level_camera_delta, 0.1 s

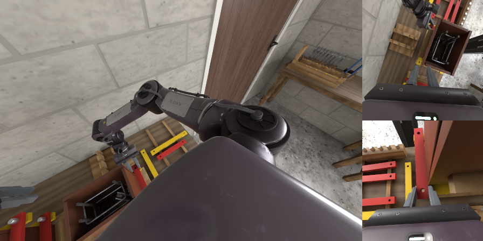R -249 681 188, 31 84 -44, -82 0 -58, 30. L -432 403 36, 16 97 20, 77 0 -63, 21. Base. Camera 811, 0 80 60, 100 0 0

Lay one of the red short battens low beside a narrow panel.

R500500500500500500510 L500500500500500500500 B500500500
